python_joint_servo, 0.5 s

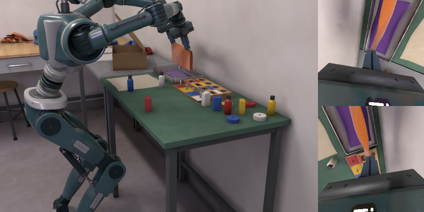R joints 110 16 -104 69 -86 77 -34, 615 -76 972, 35 -1 -94, 94 -6 35, 2. L joints 120 15 -125 67 113 -64 -49, 631 113 975, 35 -2 -94, -93 5 -35, 2. Torso joints 292. Base. Camera -304 -1641 1305, 41 85 -34, 90 -44 -1
right.servo_j([1.915, 0.272, -1.819, 1.197, -1.493, 1.342, -0.593])
right.gripper.move(0.002)
left.servo_j([2.094, 0.266, -2.176, 1.176, 1.976, -1.118, -0.859])
left.gripper.move(0.002)
torso.move(0.292)
base.move(0.000, 0.000, 0.000)

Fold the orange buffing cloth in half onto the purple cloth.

right.servo_j([1.827, 0.076, -1.833, 0.887, -1.545, 1.260, -0.690])
right.gripper.move(0.004)
left.servo_j([1.967, 0.276, -2.138, 0.986, 1.905, -1.069, -0.994])
left.gripper.move(0.005)
base.move(0.000, 0.000, 0.001)
